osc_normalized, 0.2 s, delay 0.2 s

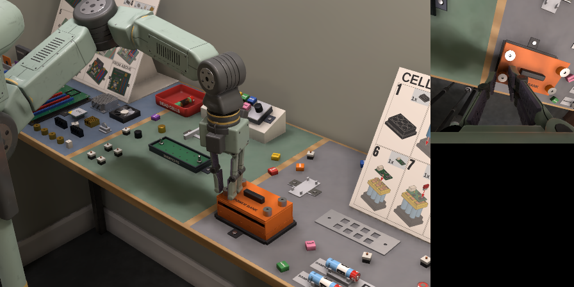R 445 -415 74, 0 0 -100, -5 -100 0, 24. Base. Camera -648 -953 856, 78 40 -49, 43 -90 -5

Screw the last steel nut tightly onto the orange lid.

[-0.002, 0.002, 0.000, -0.001, 0.002, 0.380, 0.87, 0.000, 0.000, 0.000]
